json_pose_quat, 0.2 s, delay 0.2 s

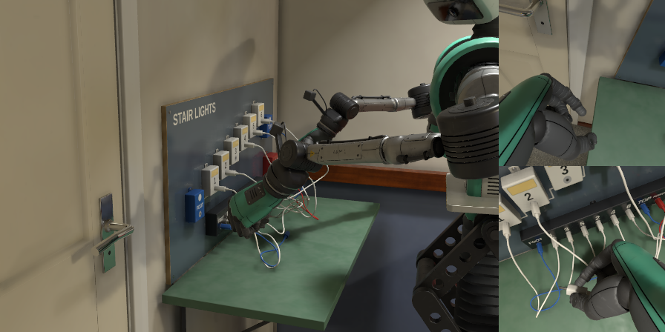R 445 -132 1015, 12 67 -74, 75 -54 -38, 1, tips 14 35 125, 16 58 125, 7 45 63, -10 43 56, -22 42 51. L 440 270 1000, 11 -60 -80, -88 -43 21, 14, tips 15 -26 125, 15 -67 125, 7 -43 74, -10 -40 66, -21 -39 59. Base. Camera 102 1349 1389, 29 -93 -23, -95 -30 1
{"right": {"position": [0.445, -0.132, 1.015], "rotation": [0.305, -0.856, -0.368, -0.198], "gripper": 0.001, "thumb": [0.014, 0.035, 0.125], "index": [0.016, 0.058, 0.125], "middle": [0.007, 0.045, 0.063], "ring": [-0.010, 0.043, 0.056], "little": [-0.022, 0.042, 0.051]}, "left": {"position": [0.440, 0.270, 1.000], "rotation": [0.245, 0.821, -0.473, 0.205], "gripper": 0.014, "thumb": [0.015, -0.026, 0.125], "index": [0.015, -0.067, 0.125], "middle": [0.007, -0.043, 0.074], "ring": [-0.010, -0.040, 0.066], "little": [-0.021, -0.039, 0.059]}, "base": [0.000, 0.000, 0.000]}

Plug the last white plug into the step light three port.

{"right": {"position": [0.511, -0.187, 1.041], "rotation": [0.267, -0.910, -0.209, -0.240], "gripper": 0.000, "thumb": [0.016, 0.044, 0.123], "index": [0.017, 0.050, 0.123], "ring": [-0.010, 0.043, 0.057], "little": [-0.021, 0.042, 0.052]}, "left": {"middle": [0.007, -0.044, 0.074], "ring": [-0.010, -0.040, 0.067], "little": [-0.021, -0.040, 0.058]}}
